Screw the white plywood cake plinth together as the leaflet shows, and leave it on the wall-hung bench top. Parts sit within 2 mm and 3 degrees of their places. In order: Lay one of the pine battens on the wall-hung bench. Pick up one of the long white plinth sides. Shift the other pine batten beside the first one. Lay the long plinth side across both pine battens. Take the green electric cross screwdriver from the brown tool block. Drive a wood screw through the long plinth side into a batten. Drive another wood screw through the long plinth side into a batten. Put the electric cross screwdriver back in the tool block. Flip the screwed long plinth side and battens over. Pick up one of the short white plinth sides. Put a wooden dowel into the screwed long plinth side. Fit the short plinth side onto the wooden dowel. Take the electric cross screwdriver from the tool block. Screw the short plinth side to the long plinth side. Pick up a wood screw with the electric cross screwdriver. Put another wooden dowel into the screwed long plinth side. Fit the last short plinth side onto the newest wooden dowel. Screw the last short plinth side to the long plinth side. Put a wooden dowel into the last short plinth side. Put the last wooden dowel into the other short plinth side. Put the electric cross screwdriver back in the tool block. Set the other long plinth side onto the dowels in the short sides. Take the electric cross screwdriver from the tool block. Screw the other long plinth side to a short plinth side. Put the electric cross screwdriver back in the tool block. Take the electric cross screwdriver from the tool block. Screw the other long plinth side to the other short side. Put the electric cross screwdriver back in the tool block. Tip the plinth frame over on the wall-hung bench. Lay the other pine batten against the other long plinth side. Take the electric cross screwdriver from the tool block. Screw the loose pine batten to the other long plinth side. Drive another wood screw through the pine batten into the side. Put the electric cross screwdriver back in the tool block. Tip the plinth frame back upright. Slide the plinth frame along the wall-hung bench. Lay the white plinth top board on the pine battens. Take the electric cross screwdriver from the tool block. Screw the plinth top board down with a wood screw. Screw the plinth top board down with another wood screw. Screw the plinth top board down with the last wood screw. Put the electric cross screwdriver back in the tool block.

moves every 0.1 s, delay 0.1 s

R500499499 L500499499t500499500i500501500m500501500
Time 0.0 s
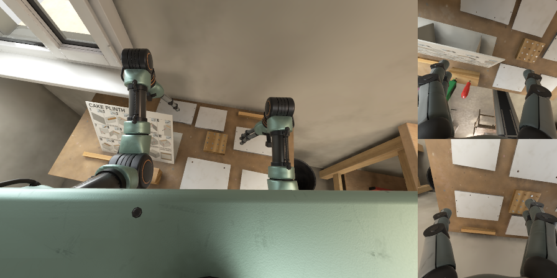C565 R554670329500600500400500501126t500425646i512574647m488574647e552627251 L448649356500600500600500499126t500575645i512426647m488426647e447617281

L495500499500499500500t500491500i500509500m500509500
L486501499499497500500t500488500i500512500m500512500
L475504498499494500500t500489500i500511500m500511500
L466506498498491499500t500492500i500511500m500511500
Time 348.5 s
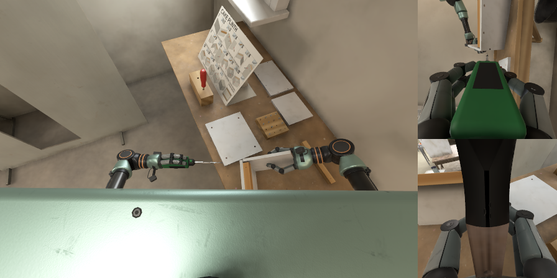C565 R560667304411545501501500600005t500489645i512511646m488511646e605613230 L474672305600501496499600500035t500526645i512474646m488474646e424626242

R489513499501501515500
R488514499500501515500
R488514499500501514500
R489512500501500513500
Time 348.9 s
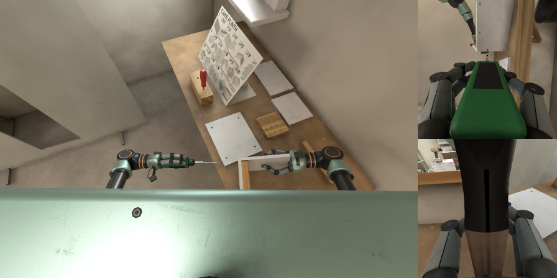C565 R556671304403525502502500600005t500489645i512511646m488511646e598618235 L474672305600501496499600500035t500526645i512474646m488474646e424626242

R491511500500500510500
R492510500500500509500
R493508499500500507500
R494506499500501505500
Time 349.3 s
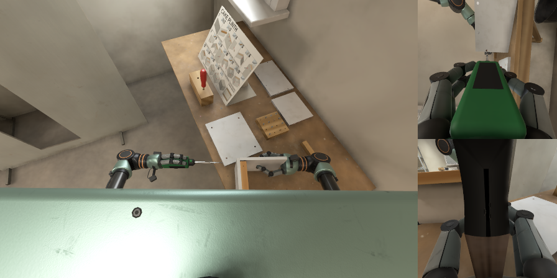C565 R552675304400506502502500600005t500489645i512511646m488511646e590622244 L474672304600501496499600500035t500526645i512474646m488474646e424626242

R495505499500501503500
R497503499501500501500
R498503499503500499500
R499503498505500499500
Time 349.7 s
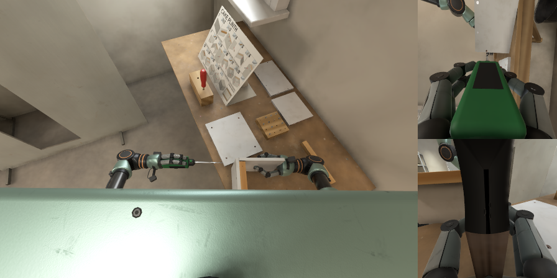C565 R550676304400499502502500600005t500489645i512511646m488511646e587622249 L474672304600501496499600500035t500526645i512474646m488474646e424626242

R499504497507501499500
R499504497509501499500
R500504497510500499500
R500504496510500499500
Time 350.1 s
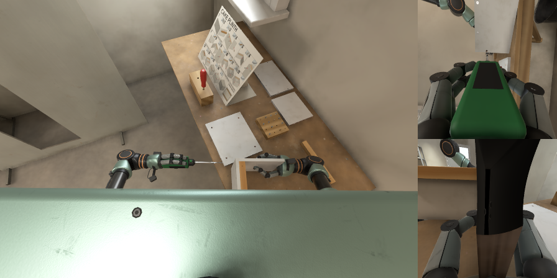C565 R550677303400500502502488599006t500489645i512513646m488510646e587622249 L474672305600501496499600500035t500526645i512474646m488474646e424626242

R499504496508500499500
hold
R500503496498501500500
R499503497493501500500
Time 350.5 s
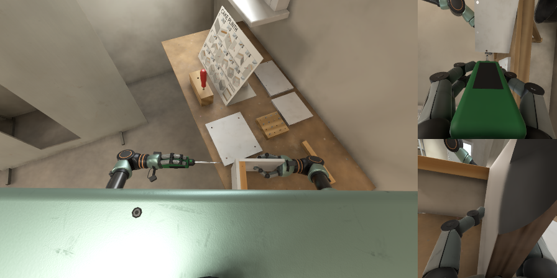C565 R550677303400500502502480598006t500489644i512514647m488510646e588622248 L474672304600501496499600500035t500526645i512474646m488474646e424626242

R499502497491500500500
R500502497490500500500
hold
hold
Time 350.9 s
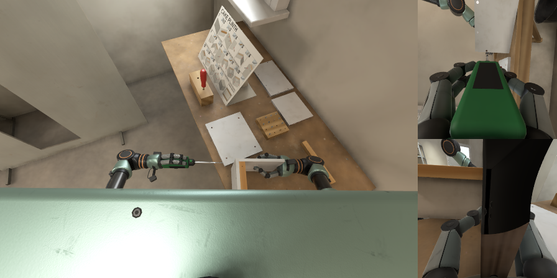C565 R550677303400500502502493600006t500489644i512513646m488511646e588622248 L474672304600501496499600500035t500526645i512474646m488474646e424626242

hold
L502498498500499500500
L504497497
L507497496
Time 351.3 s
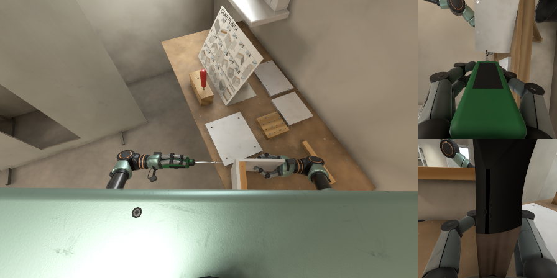C565 R550677303400500502502493600006t500489644i512513646m488511646e588622248 L475672304600500497500600500035t500526645i512474646m488474646e424626240

Ri500473486m500474485 L509497497
L511498498
L512498499
L511499499
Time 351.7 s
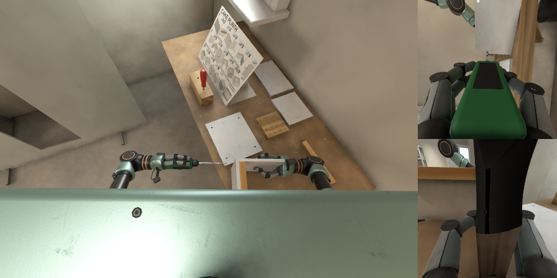C565 R550677303400500502502493600006t500489644i512513646m488511646e588622248 L479671303600501497499600500035t500526645i512474646m488474646e426627239

L508499499
L505499499
L504499499
hold
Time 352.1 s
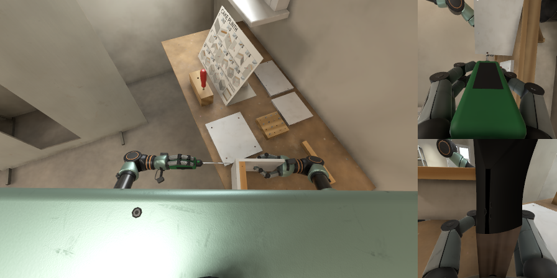C565 R550677303400500502502492600006t500489644i512513646m488511646e587622248 L482671303600500497500600500035t500526645i512474646m488474646e429627239

hold
hold
hold
hold
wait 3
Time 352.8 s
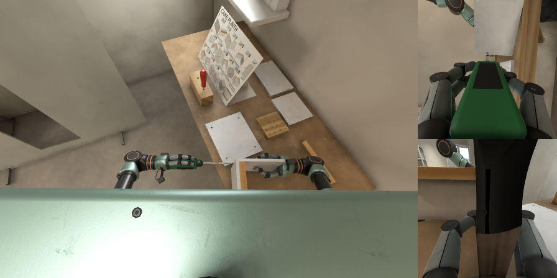C565 R550677303400500502502492600006t500489644i512513646m488511646e588622248 L483671303600501497499600500035t500526645i512474646m488474646e429627239

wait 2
L501499500
L503499500
L505499499
L505499499
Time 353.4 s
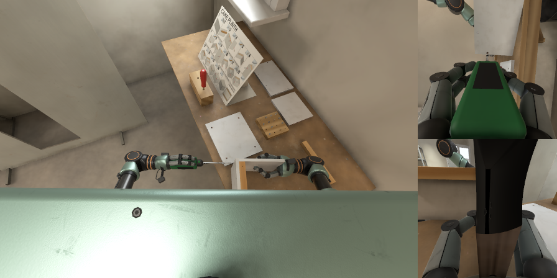C565 R550677303400500502502492600006t500489644i512513646m488511646e588622248 L483671303600500497500600500035t500526645i512474646m488474646e429627239

L505499499500501500500
L505499499
L505499499
L505499499
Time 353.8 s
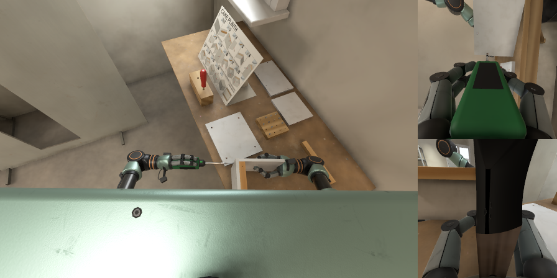C565 R550677303400500502502493600006t500489644i512513646m488511646e588622248 L485671303600500496500600500035t500526645i512474646m488474646e431627239

L504499499
L504499499
L504499499
L504499500
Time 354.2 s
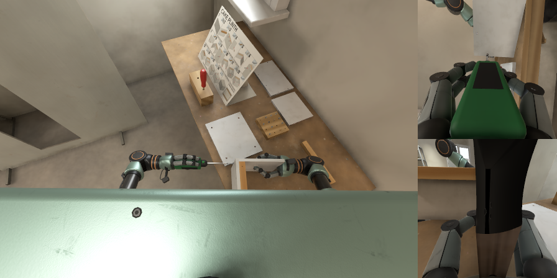C565 R550677303400500502502492600006t500489644i512513646m488511646e587622248 L487671303600500496500600500035t500526645i512474646m488474646e432628239

L505499500
L505499499
L505499499
hold
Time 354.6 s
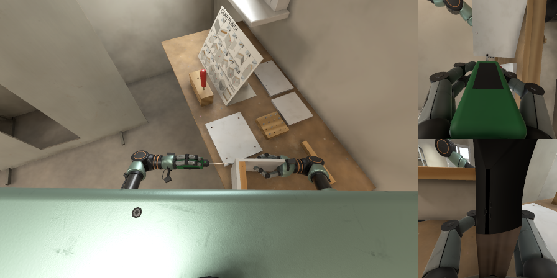C565 R550677303400500502502493600006t500489644i512513646m488511646e588622248 L489672303600500496500600500035t500526645i512474646m488474646e433628239

R500499499500500500500 L500499499
L500498499
hold
hold
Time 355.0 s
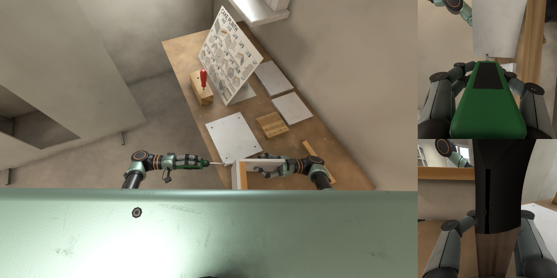C565 R550676303400500502502492600006t500489644i512513646m488511646e588622248 L489672303600500496500600500035t500526645i512474646m488474646e433628239

L500499499
hold
hold
L502498499
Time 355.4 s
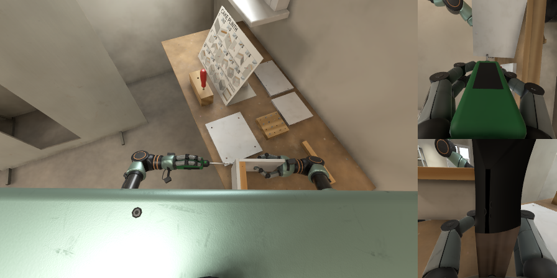C565 R550676303400500502502493600006t500489644i512513646m488511646e588622248 L489672303600500496500600500035t500526645i512474646m488474646e433628239

L505499499
L507499499
hold
L505498499
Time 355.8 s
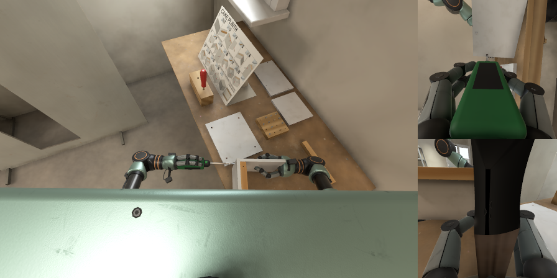C565 R551676303400500502502493600005t500489644i512513646m488511646e588622248 L490672303600500496500600500035t500526645i512474646m488474646e434628239

hold
L505499499
L506499499
hold
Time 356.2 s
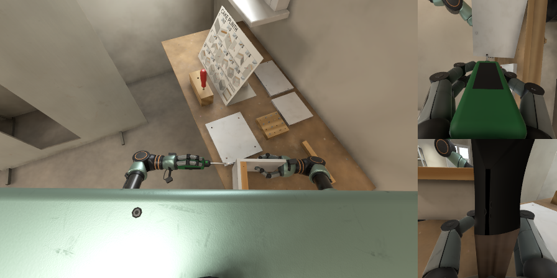C565 R551676303400500502502493600005t500489644i512513646m488511646e588622248 L491672303600500496500600500035t500526645i512474646m488474646e434628239

hold
L505498499
L506498499
hold
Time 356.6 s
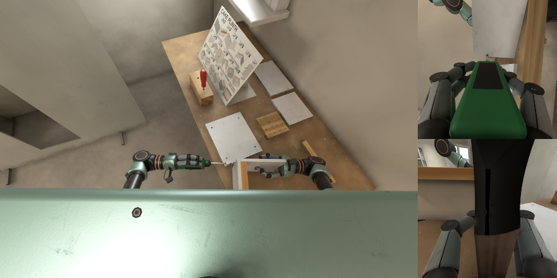C565 R551676303400500502502493600005t500489644i512513646m488511646e588622248 L491672303600500496499600500035t500526645i512474646m488474646e434628239

Rm500473484
hold
hold
hold
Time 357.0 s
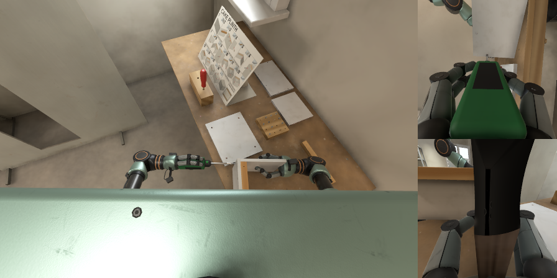C565 R551676303400500502502493600005t500489644i512513646m488511646e588622248 L491672303600501496499600500035t500526645i512474646m488474646e434628239

hold
hold
L506499499
L507499499
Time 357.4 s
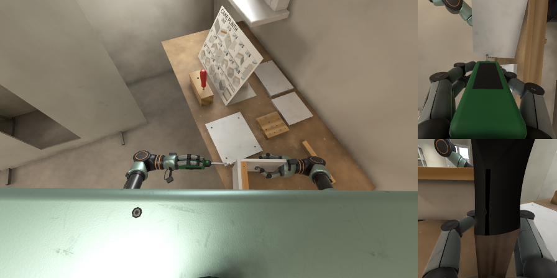C565 R551676303400500502502493600005t500489644i512513646m488511646e588622248 L491672303600501496499600500035t500526645i512474646m488474646e435628239

hold
L507498499
hold
hold
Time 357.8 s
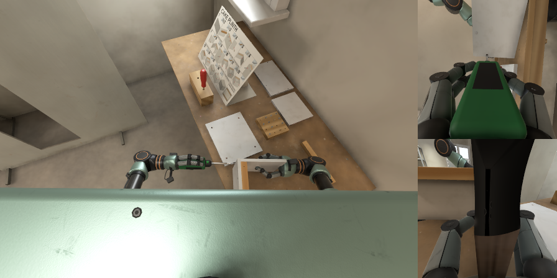C565 R552676303400500502502493600005t500489644i512513646m488511646e588622248 L492672303600500496500600500035t500526645i512474646m488474646e435628239

L507498499
hold
L507498499
hold
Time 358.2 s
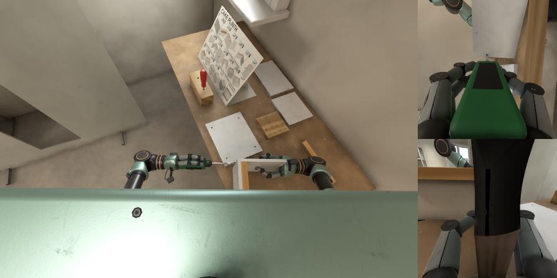C565 R552676303400500502502493600005t500489644i512513646m488511646e588622248 L492672303600500496499600499035t500526645i512474646m488474646e435628239

L507498499
hold
L508498499
hold
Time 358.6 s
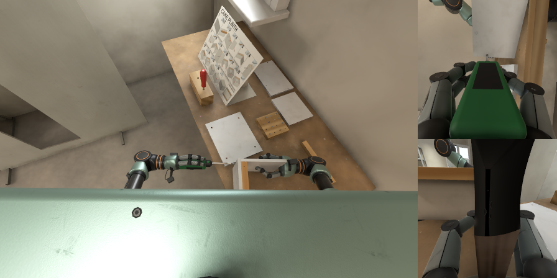C565 R552676303400500502502493600005t500489644i512513646m488511646e589622248 L492672303600501496499600499035t500526645i512474646m488474646e435628239

hold
hold
hold
hold
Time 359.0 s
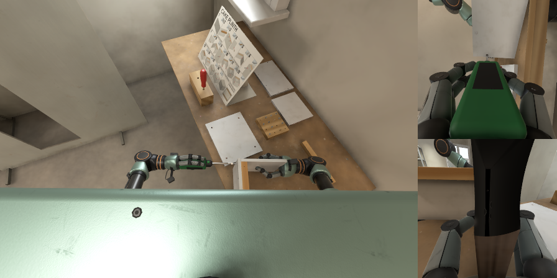C565 R552676303400500502502493600005t500489644i512513646m488511646e588622248 L492672303600501496499600499035t500526645i512474646m488474646e435628239

L507498499
L509498499
L512498499
Rm500475486 L512498499t500457475i500533486m500534485
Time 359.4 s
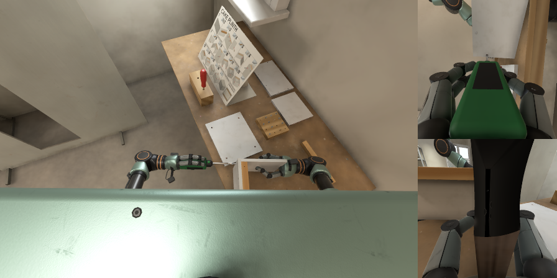C565 R552676303400500502502493600005t500489644i512513646m488511646e589622248 L493672303600501496499600499035t500526645i512474646m488474646e436628239

L512498499
L512498499
L513498499
hold
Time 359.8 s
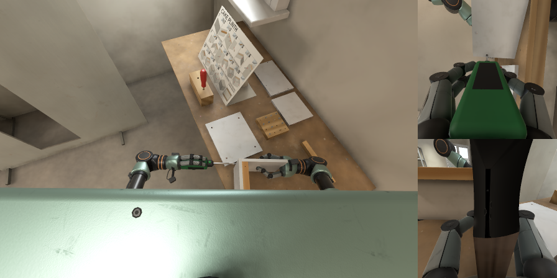C565 R553676303400500503503493600005t500490644i512513646m488511646e589622248 L494672303600500496500600499035t500526645i512474646m488474646e437628239

L513498499
L513498499
L513498499
L513498499
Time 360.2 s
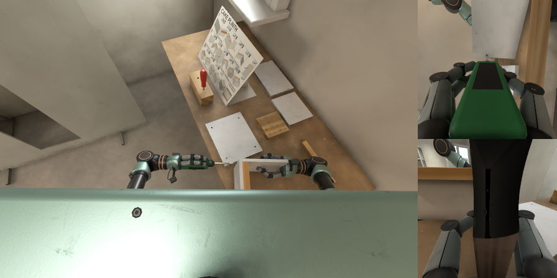C565 R553676303400500503503493600005t500490644i512513646m488511646e589622248 L495672303600500496500600499035t500526645i512474646m488474646e437628239

L513498499
L513498499
L514498499
hold
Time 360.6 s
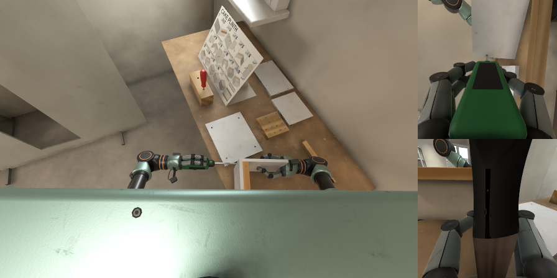C565 R553676303400500503503493600005t500490644i512513646m488511646e589622248 L495672303600500496500600499035t500526645i512474646m488474646e437628239

hold
L514498499
hold
L514498499
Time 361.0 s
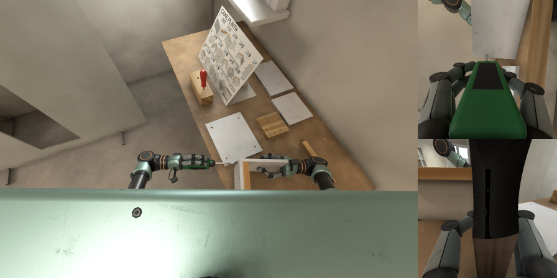C565 R553676303400500503503493600005t500490644i512513646m488511646e589622248 L496672303600500496500600499035t500526645i512473646m488474646e438628239

hold
L514498499
hold
L514498499
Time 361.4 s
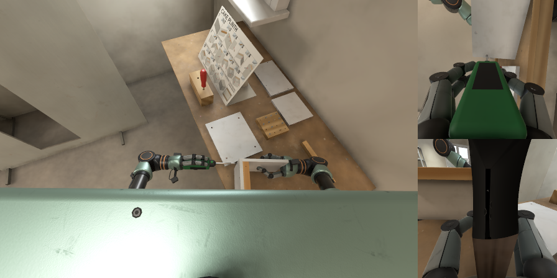C565 R553676303400500503503493600005t500490644i512513646m488511646e589622248 L496672303600500496500600499035t500526645i512473646m488474646e438628239

L514498499
L514498499
L514498499
L514498499
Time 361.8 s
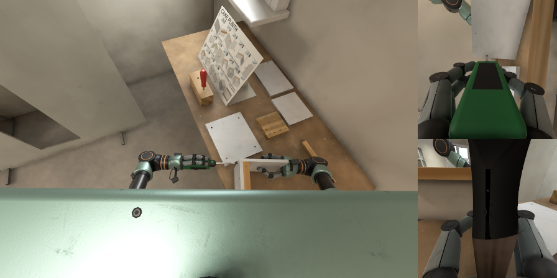C565 R554676303400500503503493600005t500490644i512513646m488511646e589622248 L496672303600500496500600499035t500526645i512473646m488474646e438628239

L514498499
L514498499
L514498499502500501500
L514498499
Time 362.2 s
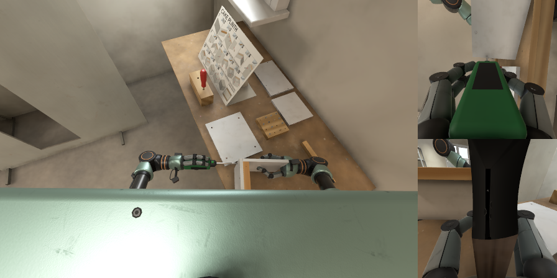C565 R554676303400500503503493600005t500490644i512513646m488511646e589622248 L497672303600500496500600499035t500526645i512473646m488474646e438628239

hold
L514498499
hold
L514498499
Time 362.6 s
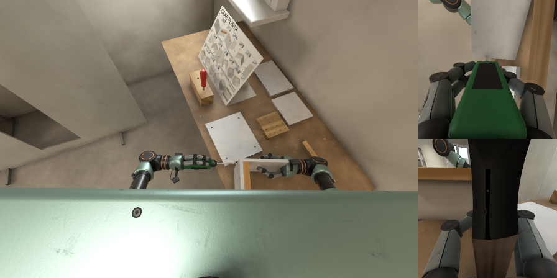C565 R554676303400500503503493600005t500490644i512513646m488511646e589622248 L497672303600500496500600499035t500526645i512473646m488474646e439628239

hold
L514498499
hold
L514498499
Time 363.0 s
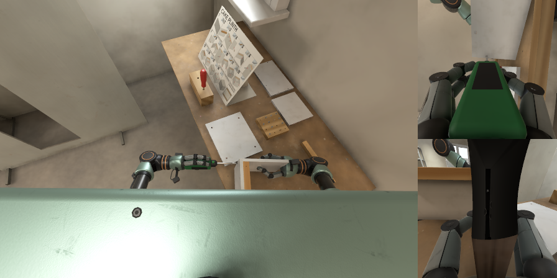C565 R554676303400500503503493600005t500490644i512513646m488511646e589622248 L497672303600500496500600498035t500526645i512473646m488474646e439628239

hold
L514498499
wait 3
L514498499
L515498499
hold
L514498499
hold
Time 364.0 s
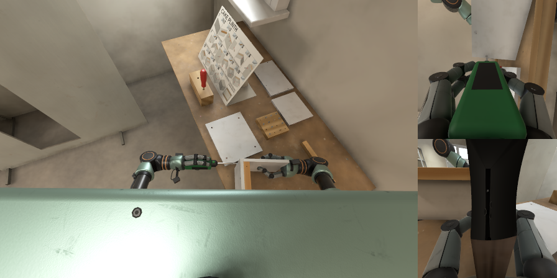C565 R554676303400499503503493600005t500490644i512513646m488511646e589622248 L498672303600500496500600498035t500525644i512473646m488474646e439628239

hold
L507499499
L500499499
L489498500
L479498500
L475498500
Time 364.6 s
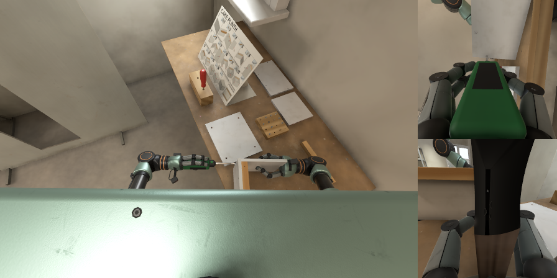C565 R551676303400499502502493600005t500489644i512513646m488511646e587622248 L494672303600501496499600499035t500526645i512474646m488474646e435628239

L475498500
L482499499
L489499499
L494499499
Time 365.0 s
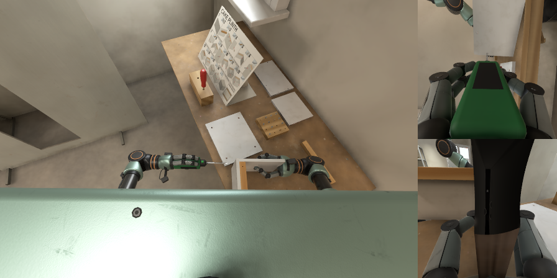C565 R550676303400500502502493600005t500489644i512513646m488511646e588622248 L486671303600501496499600500035t500526645i512473646m488474646e431627239

hold
hold
hold
R501498499499500498500
R503496499497500496500
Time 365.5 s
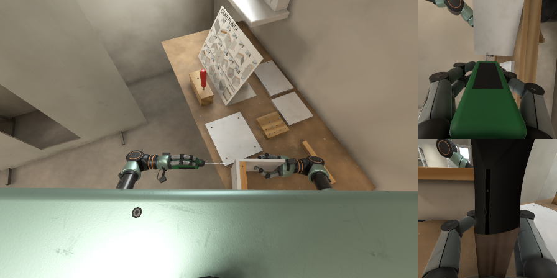C565 R550676303400500502502493600005t500489644i512513646m488511646e588622248 L484671303600501496499600500035t500526645i512473646m488474646e430627239

R506493500496500493500
R508490500495501490500
R511488499496501486500
R512487498498500484500
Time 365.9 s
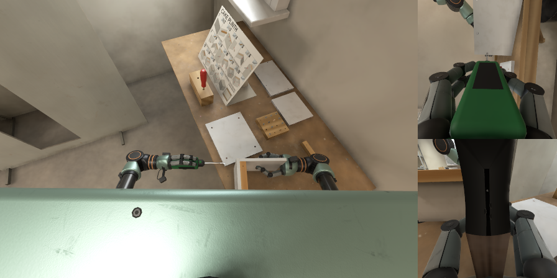C565 R552674303400509502502498600005t500490644i512512646m488512646e591621241 L484671303600501496499600500035t500526645i512473646m488474646e430627239

R511487499499500483500
R510488499500500483500
R510489499500500484500
R509489499499500483500
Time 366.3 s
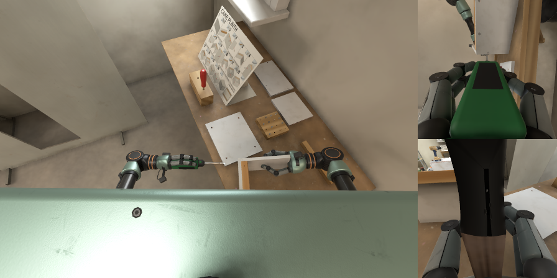C565 R557669303406535502502499600005t500490644i512512646m488512646e603614230 L484672303600501496499600500035t500526645i512473646m488474646e430627239

R508491499499500483500
R508492499499500483500
R508493499499500483500
R507494499499500484500
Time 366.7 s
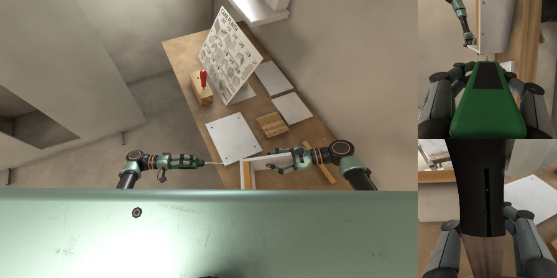C565 R561666303417556502502499600005t500490644i512512646m488512646e611608226 L484672303600501496499600500035t500526645i512473646m488474646e430627239

R507495499499500483500
R507497499499500483500
R507498499499500483500
R507499499499500483500
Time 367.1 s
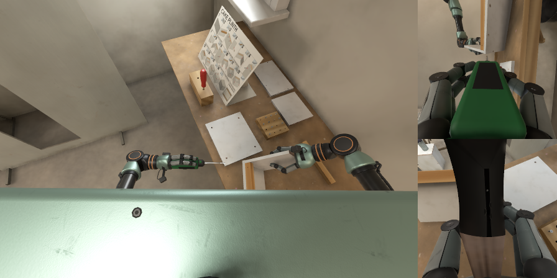C565 R564665303433574502502499600005t500490644i512512646m488512646e614604225 L484672303600501496499600500035t500526645i512473646m488474646e430627239

R507501498499500484500
R506502499499500484500
R507504499499500483500
R506505499499500483500
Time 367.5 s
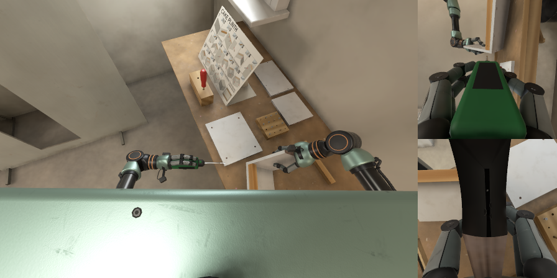C565 R567666304453588502503499600005t500490644i512512646m488512646e612607225 L484672303600501496499600500035t500526645i512473646m488474646e430627240

R498507499499500484500
R490507499499499484500
R486508499499500485500
R484508499499500487500
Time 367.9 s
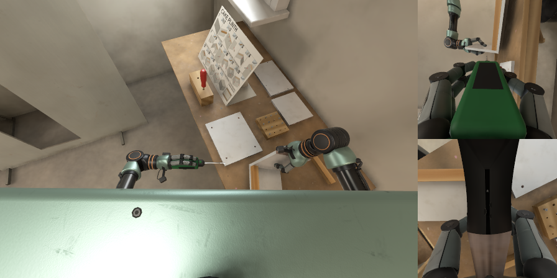C565 R567668304474596502502499600005t500490644i512512646m488512646e599616225 L484672303600501496499600500035t500526645i512473646m488474646e430627239

R485507499499500488500
R487507499499499490500
R490506499500499493500
R492504498500500495500
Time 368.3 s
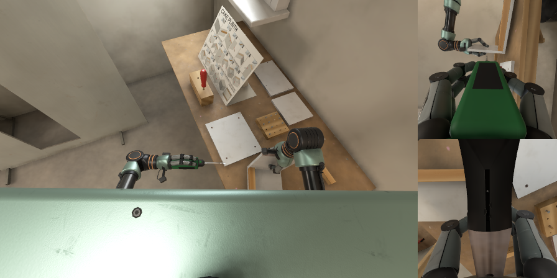C565 R562671304493600501503499600005t500490644i512512646m488512646e571626225 L484672303600501496499600500035t500526645i512473646m488474646e430627239

R494503498500500496500
R496502499
R498501499500499500500
hold
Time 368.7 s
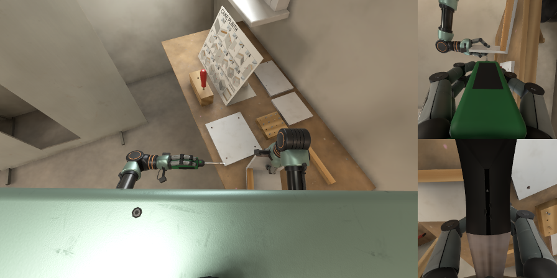C565 R560672304500600501503499600005t500490644i512512646m488512646e560627225 L484672303600501496499600500035t500526645i512473646m488474646e430627239

hold
hold
R500499499
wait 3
Rt500520489i500483493m500483493
Rt500504499i500497499m500497499
Rt500499500i500501500m500501500
Rt500498500i500502500m500502500
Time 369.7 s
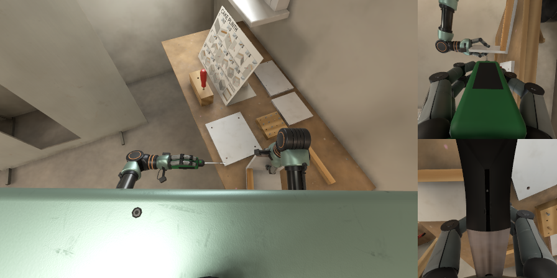C565 R560672304500600500502500600010t500487645i512514647m488513647e560627225 L484672303600501496499600500035t500526645i512473646m488474646e430627239

Rt500497499i500503499m500503499
Rt500494499i500506499m500506499
Rt500484500i500514500m500515500
Rt500483501i500515501m500515501
hold
